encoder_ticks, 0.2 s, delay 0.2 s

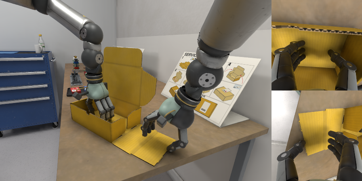R joints 74 60 -101 91 -55 13 27, 495 -293 34, -2 40 -91, -6 91 40, 63, tips 0 -41 145, 23 40 147, 0 40 147, -23 40 147. L joints 85 4 -116 89 -62 -7 88, 466 -21 21, 5 -1 -100, -5 100 -1, 64, tips 0 41 145, 23 -40 146, 0 -41 147, -23 -40 147. Torso joints 785. Base. Camera 148 -485 310, 73 62 -31, 65 -76 3
2894,2726,904,3081,1421,2196,2358,63,0,-41,145,23,40,147,0,40,147,-23,40,147,3020,2094,726,3061,1338,1973,3044,64,0,41,145,23,-40,146,0,-41,147,-23,-40,147,785,0,0,2048

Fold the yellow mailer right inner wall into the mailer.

2883,2708,910,3090,1430,2181,2379,65,0,-42,145,23,40,147,0,41,147,-23,41,147,3004,2081,711,3044,1346,1954,3046,70,0,47,146,23,-67,145,0,-41,147,-23,-40,147,783,0,0,2048
